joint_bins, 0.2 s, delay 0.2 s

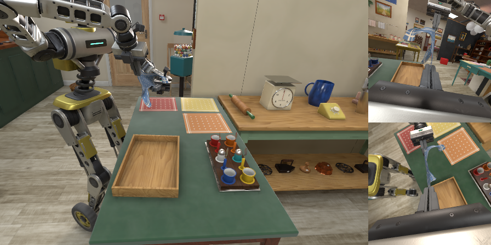R joints 130 39 -122 102 -34 64 -63, 406 -84 350, -13 48 -87, 96 27 0, 2. L joints -4 50 -21 117 142 -42 -98, 356 100 220, 26 -96 8, -96 -26 0, 2. Torso joints 428. Base. Camera 909 -700 543, -38 80 -46, 89 45 4

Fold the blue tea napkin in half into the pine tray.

128 129 128 126 128 131 127 0 125 128 131 126 129 125 126 0 128 128 128 128
